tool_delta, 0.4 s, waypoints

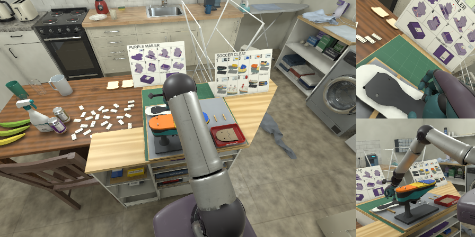R -75 740 750, 0 100 0, -18 0 98, 30, tips 16 16 107, 16 78 108, 6 44 74, -10 40 66, -21 39 60. Base. Camera 801, 0 76 65, 100 0 0

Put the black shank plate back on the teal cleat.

R500499537499500500501t500500500i500500500m500500500r500500500l500500500 B500500500
